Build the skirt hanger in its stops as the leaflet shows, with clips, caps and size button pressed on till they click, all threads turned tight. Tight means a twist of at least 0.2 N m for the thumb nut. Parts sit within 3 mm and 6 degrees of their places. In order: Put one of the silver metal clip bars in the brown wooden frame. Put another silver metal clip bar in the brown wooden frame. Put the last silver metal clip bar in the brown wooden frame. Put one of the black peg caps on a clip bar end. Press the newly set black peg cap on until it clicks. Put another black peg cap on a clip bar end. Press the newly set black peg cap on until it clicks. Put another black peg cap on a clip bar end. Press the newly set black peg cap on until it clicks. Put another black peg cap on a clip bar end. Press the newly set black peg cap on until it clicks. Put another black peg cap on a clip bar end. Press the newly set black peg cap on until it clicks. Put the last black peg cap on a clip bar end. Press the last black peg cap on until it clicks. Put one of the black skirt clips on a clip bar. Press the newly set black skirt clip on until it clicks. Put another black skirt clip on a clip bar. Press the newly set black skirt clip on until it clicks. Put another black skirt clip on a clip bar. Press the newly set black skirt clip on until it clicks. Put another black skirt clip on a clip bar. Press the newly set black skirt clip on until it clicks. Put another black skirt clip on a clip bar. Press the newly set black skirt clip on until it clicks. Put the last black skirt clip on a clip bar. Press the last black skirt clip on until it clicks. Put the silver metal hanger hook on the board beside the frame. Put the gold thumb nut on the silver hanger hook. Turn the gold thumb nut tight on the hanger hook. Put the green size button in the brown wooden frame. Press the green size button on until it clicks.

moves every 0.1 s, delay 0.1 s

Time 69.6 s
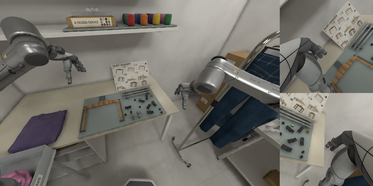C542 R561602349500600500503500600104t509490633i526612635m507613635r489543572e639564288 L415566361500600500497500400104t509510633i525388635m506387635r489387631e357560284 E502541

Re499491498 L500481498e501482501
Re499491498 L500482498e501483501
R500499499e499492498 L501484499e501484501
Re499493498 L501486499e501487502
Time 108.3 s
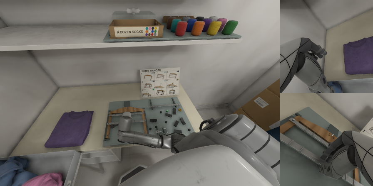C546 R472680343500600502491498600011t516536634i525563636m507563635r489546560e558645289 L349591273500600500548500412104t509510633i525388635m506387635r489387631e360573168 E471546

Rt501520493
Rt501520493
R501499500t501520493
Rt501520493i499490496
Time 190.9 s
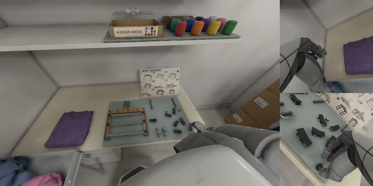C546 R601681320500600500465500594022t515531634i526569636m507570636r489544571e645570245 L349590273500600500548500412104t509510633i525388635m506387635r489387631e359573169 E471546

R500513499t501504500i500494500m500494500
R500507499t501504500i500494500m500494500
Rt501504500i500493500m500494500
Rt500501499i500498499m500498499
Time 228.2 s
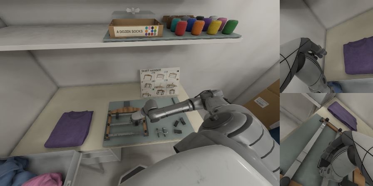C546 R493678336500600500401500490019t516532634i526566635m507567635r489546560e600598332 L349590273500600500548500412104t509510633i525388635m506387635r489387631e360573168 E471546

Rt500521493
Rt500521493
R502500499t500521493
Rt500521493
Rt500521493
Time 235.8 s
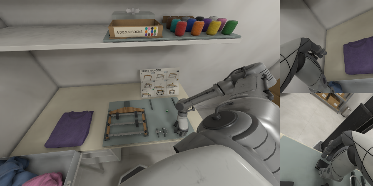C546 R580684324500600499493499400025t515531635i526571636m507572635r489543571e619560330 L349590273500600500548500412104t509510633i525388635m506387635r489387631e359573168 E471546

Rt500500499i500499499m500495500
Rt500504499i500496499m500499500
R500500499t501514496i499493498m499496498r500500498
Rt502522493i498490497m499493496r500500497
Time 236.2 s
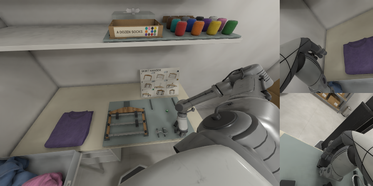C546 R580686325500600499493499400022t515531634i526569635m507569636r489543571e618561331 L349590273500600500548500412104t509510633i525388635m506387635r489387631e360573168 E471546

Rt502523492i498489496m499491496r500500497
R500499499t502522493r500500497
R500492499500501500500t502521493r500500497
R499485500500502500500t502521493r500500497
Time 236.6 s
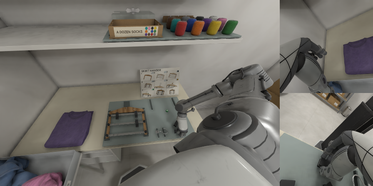C546 R580686324500600499493499400019t516534634i525568635m507569635r489543568e618561330 L349590273500600500548500412104t509510633i525388635m506387635r489387631e360573168 E471546

R493478500500505500500t502521493r500500497
R484476500500509500500t502521493r500501497
R469483501500513500500t502521493r500501497
R456492502500515500500t502521493
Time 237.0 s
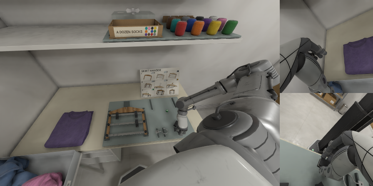C546 R577678325500600500485500401019t516533634i526568635m506569635r489544564e620555329 L349590273500600500548500412104t509510633i525388635m506387635r489387631e359573168 E471546

R449497503500515500500t502521493r500501498
R448499503500515501500t501521493e483514515
R447499503500515501500t501521493r500501499e483513515
R447499502500515501500t501521493r499502499
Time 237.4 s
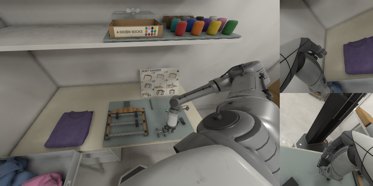C546 R556676326500600500464500407019t516533634i526568635m506569635r489545561e615559334 L349590273500600500548500412104t509510633i525388635m506387635r489387631e360573168 E471546

R447500502500515501500t501521493
R447500503500515501500t501521493
R448499503501515501500t501521493
R448499502501516501500t501521493
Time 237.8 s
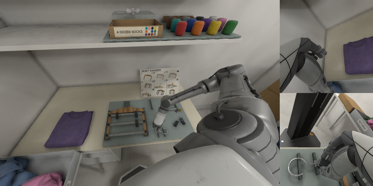C546 R533676327500600499444499417019t516533634i526568635m506569635r488547560e608567340 L349590273500600500548500412104t509510633i525388635m506387635r489387631e360573168 E471546

R448500502500515501500t501521493
R448500502500515501500t501521493
R448500503501515501500t501521493
R447500503501515501500t501521493
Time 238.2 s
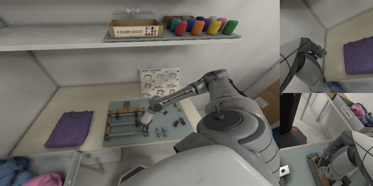C546 R510676329500600499427499432019t516533634i526568635m506569635r488547560e598576344 L349590273500600500548500412104t509510633i525388635m506387635r489387631e360573168 E471546

R447499503501516501500t501521493
R448499503501516501500t501521493
R449500503501515501500t501521493
R448501503501515501500t500521493
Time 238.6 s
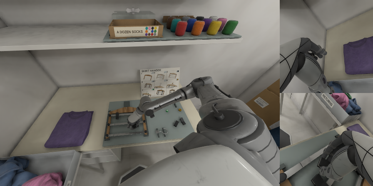C546 R487675330500600499413500451019t516533634i526568635m506569635r488547560e587588345 L349590273500600500548500412104t509510633i525388635m506387635r489387631e360573168 E471546

R448500503501516501500t500521493
R449500503501516501500t500521493
R455501503502515500500t500521493
R463503503502514500500t500521493
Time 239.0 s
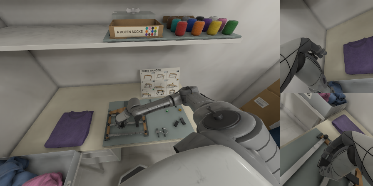C546 R464675331500600498404499472019t516533634i526568635m506569635r488547560e573603342 L349590273500600500548500412104t509510633i525388635m506387635r489387631e360573168 E471546

R476507501501512501500t500521493
R488511500501509501500t500521493
R496508500t500521493
Rt500521493
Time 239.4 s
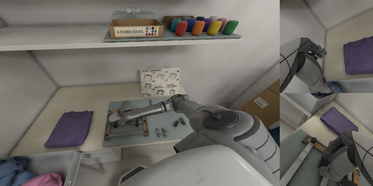C546 R453678332500600499401500489019t516533634i526568635m506569635r488547560e564613337 L349591273500600500548500412104t509510633i525388635m506387635r489387631e360573168 E471546

R501500500t500521493
Rt500521493
Rt500521493
Rt500521493
R502499500t500521493
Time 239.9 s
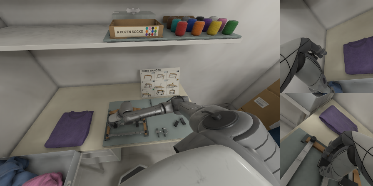C546 R452679332500600500401500490019t516533634i526568635m506569635r488547560e564614336 L349590273500600500548500412104t509510633i525388635m506387635r489387631e360573168 E471546

Rt499521493
R502499500t499521493
Rt499521493
Rt499521493
Rt499521493
R501501500t499521493
R502503500499500501500t499521493
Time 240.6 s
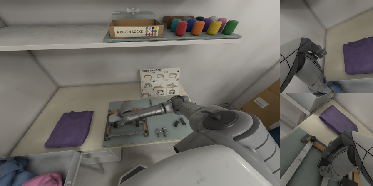C546 R452679333500600500401500490019t516533634i526568635m506569635r488547560e564614336 L349590273500600500548500412104t509510633i525388635m506387635r489387631e360573168 E471546

R502507500498500502500t499521493
R502511500499500501500t499521493
R502510499t499521493
R501504499t499521493
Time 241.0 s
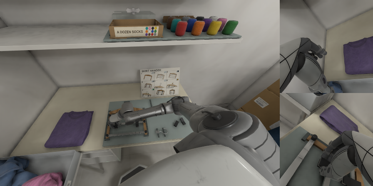C546 R452682333498600498401498490019t516533634i526568635m506569635r488547560e564615335 L349590273500600500548500412104t509510633i525388635m506387635r489387631e360573168 E471546

R501501500t499521493
Rt499521493
Rt499521493
Rt499511497i499494498m500496498
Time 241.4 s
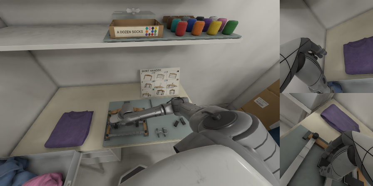C546 R453684333499600498401498490019t516533634i526568635m506569635r488547560e564616335 L349590273500600500548500412104t509510633i525388635m506387635r489387631e360573168 E471546

Rt500499500i500499500m500499500
Ri500501500m500501500
hold
Rt500500499i500501500m500501500
Ri500501500m500501500
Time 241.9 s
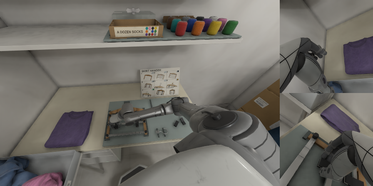C546 R453684333499600499401498490023t515531634i526570635m507570635r488547560e564616335 L349590273500600500548500412104t509510633i525388635m506387635r489387631e360573168 E471546

Rt500498500i500503500m500503500
Ri500502500m500502500
R501493499m500501500r500499501
R501484499501500499500r500498505
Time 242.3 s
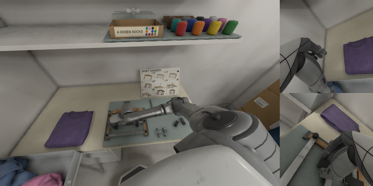C546 R453684333499600499401498490026t515530634i526572635m507572635r488547560e564616335 L349590273500600500548500412104t509510633i525388635m506387635r489387631e360573168 E471546

R495483505r500499505
R483490515r501499506
R482501516501500500500r501499506
R492510507
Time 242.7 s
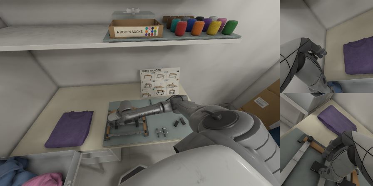C546 R449679336499600499401499490027t515529634i526572635m507572635r489545565e560613338 L349590273500600500548500412104t509510633i525388635m506387635r489387631e360573168 E471546

R502514499r500499504
R506516497t500501500r500499502
R506518497
hold
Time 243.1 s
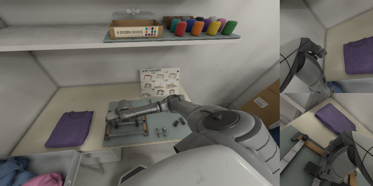C546 R446681339500600501401500490027t515529633i526572635m507572635r489544571e557614339 L349590273500600500548500412104t509510633i525388635m506387635r489387631e360573169 E471546

R504517497
Rt499498502
Rt499498502
R503510498t499493502i500505500m500504500
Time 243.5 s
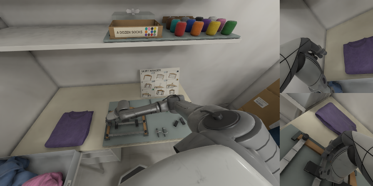C546 R447681339501600502401501490026t515530633i526572635m507572635r489543571e557614339 L349591274500600500548500412104t509510633i525388635m506387635r489387631e359573169 E471546

R500498500t498492502
R505489501t498491502
R516484502499499502500t499492501i500501500e517486509
R532487500499493501500t500500499e526478512
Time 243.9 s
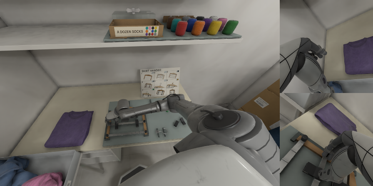C546 R448678338501600501401501490037t514523635i526577635m507576635r489543571e559612338 L349591273500600500548500412104t509510633i525388635m506387635r489387631e360573168 E471546

R544493500499486501500t501503499e532469515
R551497502499480501500
R555500503499475500500
R556500504499473499500
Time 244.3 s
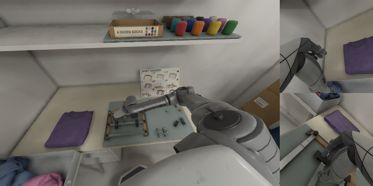C546 R464675339499600500404499471037t514524634i526577635m507576635r489543571e571600345 L349590273500600500548500412104t509510633i525388635m506387635r489387631e360573168 E471546

R556499503500472499500
R556499502500471499500
R556499502499471499500
R556498502498471499500
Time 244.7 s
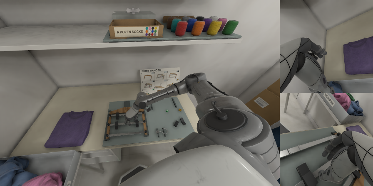C546 R488676340499600501423500436036t514524634i526577635m507576635r489543571e581582350 L349591273500600500548500412104t509510633i525388635m506387635r489387631e360573168 E471546

R556499502498471499500
R556500502499471499500
R556500502500471499500
R556500502500471499500
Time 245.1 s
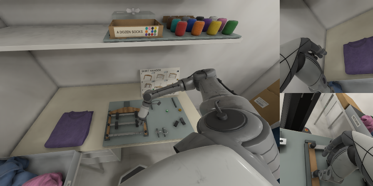C546 R511675341499600500457500410036t514524634i526577635m507576635r489543571e589576349 L349590273500600500548500412104t509510633i525388635m506387635r489387631e360573168 E471546

R555499502499471499500
R556499502499471499500e511488497
R556500502500472498500e510489497
R556500502500472498500e513488495
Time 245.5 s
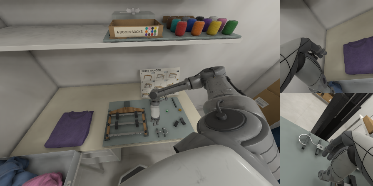C546 R535675342499600500498499400036t514524634i526577635m507576635r489543571e596571346 L349590273500600500548500412104t509510633i525388635m506387635r489387631e360573168 E471546

R556500502500471499500
R556500502500471499500
R556500502500471499500
R552500502500471499500
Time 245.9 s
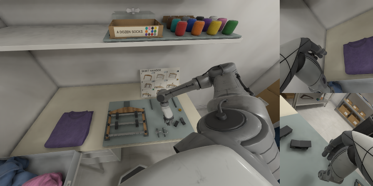C546 R558675344499600500539500408036t514524634i526577635m507576635r489543571e603566343 L349590273500600500548500412104t509510633i525388635m506387635r489387631e360573168 E471546

R545500501500471499500
R535503501500475499500
R523507500501481499500
R513507500501488499500
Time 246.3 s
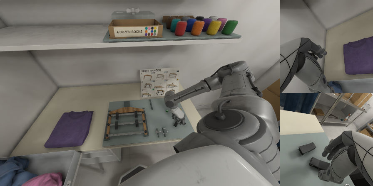C546 R577676345500600499572500431036t514524634i526577635m507576635r489543571e610562339 L349590273500600500548500412104t509510633i525388635m506387635r489387631e360573168 E471546

R505504500
hold
hold
hold
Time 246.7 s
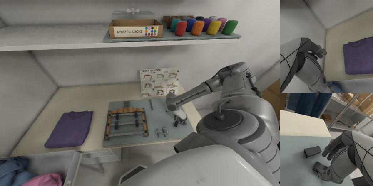C546 R580678345500600500579499439036t514524634i526577635m507576635r489543571e610563338 L349590273500600500548500412104t509510633i525388635m506387635r489387631e360573168 E471546

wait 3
R500500499
hold
R500499499
hold
R500501499t500502500i500498500m500499500
R500509499t501505500i500495500m500496500
R500516500500501500500t501505500i500495500
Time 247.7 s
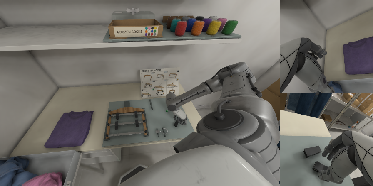C546 R580678345501600500579499438035t514525634i526576635m507576635r489543571e610563338 L349590273500600500548500412104t509510633i525388635m506387635r489387631e360573168 E471546

R500517500t501505500i500495500m500496500
R501513499t501505500i500495500m500496500
R500507499i500495500m500496500
Rt501504500i500494500m500496500
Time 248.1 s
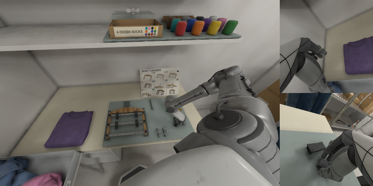C546 R580685345501600499578499438024t515531634i526570636m507571635r489543571e608568338 L349590273500600500548500412104t509510633i525388635m506387635r489387631e360573168 E471546

Rt500501499i500498499m501500500
Rt501509497i499495498m500497498r500500499
Rt502518494i498493497m500494497r500500497
Rt502522493i498490497m499491496
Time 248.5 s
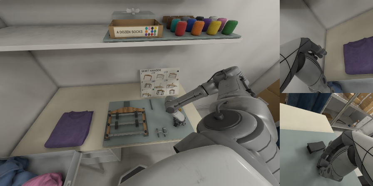C546 R580686345501600500578499438021t515531634i526568635m507569635r489543571e608569339 L349590273500600500548500412104t509510633i525388635m506387635r489387631e360573168 E471546

R501498499t502521494r500500497
R501491499500502500500t502520494i499489497r500500497
R499484498500505500500t502519494r500500497
R492478496500513500500t502519494r500500497
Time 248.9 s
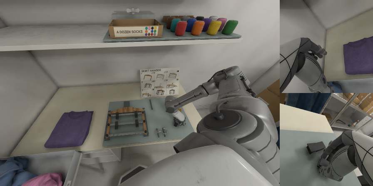C546 R580684345501600500578499437019t516534634i526568635m507569634r489544567e609567338 L349590273500600500548500412104t509510633i525388635m506387635r489387631e360573168 E471546

R482477492500523500500t501519494r500501497e500484503
R467484488500531500500t501520494r500501497
R454492484500536501500t501520494r500501497
R448497481499538501500t501520493
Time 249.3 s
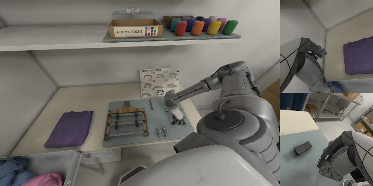C546 R572676342501600500555500416019t516534634i526568636m507569634r489544563e609562339 L349590273500600500548500412104t509510633i525388635m506387635r489387631e360573168 E471546

R447499480499538501500t501520493r500501498
R446500480500539501500t501520493
R446500480500539501500t501519493r499502499e495509502
R447500480499539501500t501519493e496509501
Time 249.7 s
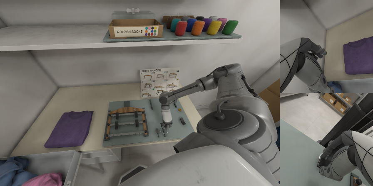C546 R550675334501600500501500400019t516534634i526568636m507569634r489545561e606566341 L349590273500600500548500412104t509510633i525388635m506387635r489387631e360573168 E471546

R446500480500539501500t501519493e498512499
R447500480500539501500t501519494i498489496e499515497
R447500480500539502500t501519494
R447500479501538502500t501519494
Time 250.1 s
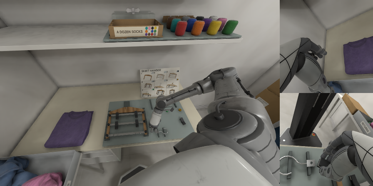C546 R527676326502600500446501416019t516534634i526568636m507569634r488547560e605571341 L349590273500600500548500412104t509510633i525388635m506387635r489387631e360573168 E471546

R448499478501538502500t501520494
R452499480500538503500t501520494
R461501484501537503500t501520494m500492497
R474506489501531502500t501520493
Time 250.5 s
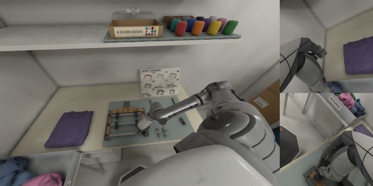C546 R505676318502600499410501457019t516533634i526568635m507569634r488547560e606589333 L349591273500600500548500412104t509510633i525388635m506387635r489387631e360573168 E471546

R485510494501522502500t501520493
R493508497501512502500t501520493
Rt501520494
Rt501520494
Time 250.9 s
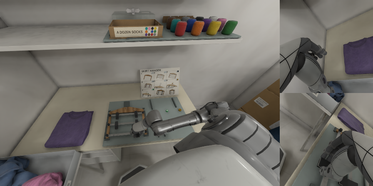C546 R497679315500600499401500489019t516534634i526568635m507569634r488547560e606608318 L349591273500600500548500412104t509510633i525388635m506387635r489387631e360573168 E471546

R501500500501500500500t501520494
Rt501520493
Rt501520493
R501500499t501520493
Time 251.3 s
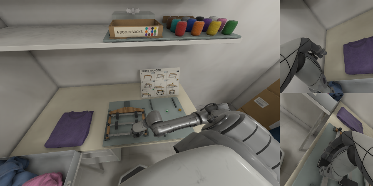C546 R497679315500600500400500490019t516534634i526568635m507569634r488547560e607609317 L349591273500600500548500412104t509510633i525388635m506387635r489387631e360573168 E471546

R501503500500502501500t501520494
R501506500500503502500t501520494
R501509500500502501500t501520493
R501512499t501520493
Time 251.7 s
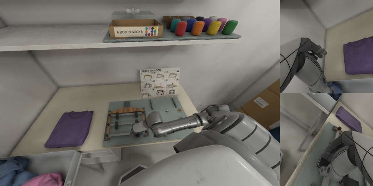C546 R497681315498600500400498493019t516533634i526568635m507569634r488547560e607610315 L349591273500600500548500412104t509510633i525388635m506387635r489387631e360573168 E471546

R501508499t501520493
Rt501520493
Rt501520493
Rt501520493
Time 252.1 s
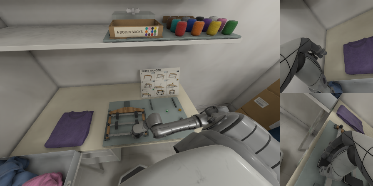C546 R497684315498600500400498493019t516534634i526568635m507569634r488547560e607611314 L349591273500600500548500412104t509510633i525388635m506387635r489387631e360573168 E471546

Rt501515496i499492498m499493498
Rt500505498i499497499m500498499
Rt500499500i500501500m500501500
hold
